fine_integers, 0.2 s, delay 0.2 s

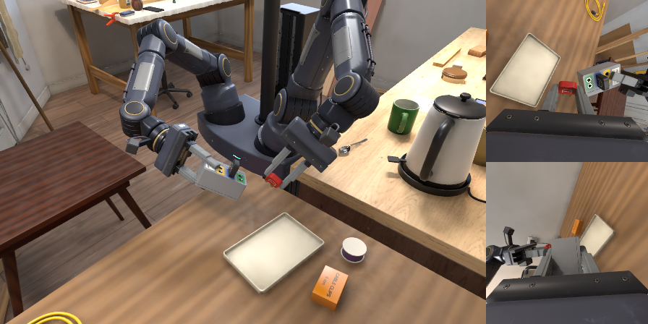R 491 316 169, -19 94 -28, 44 -18 -88, 45. L 394 428 175, 57 -32 -76, 29 -79 54, 31. Camera 840 798 641, -55 -59 -60, -73 68 0
49055,31642,16888,-17753,-5619,-1414,4484,39357,42766,17549,25013,6100,6952,3085

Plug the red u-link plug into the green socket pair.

49246,31573,16871,-17239,-5220,-538,3484,39825,41311,19756,25366,2602,9358,0
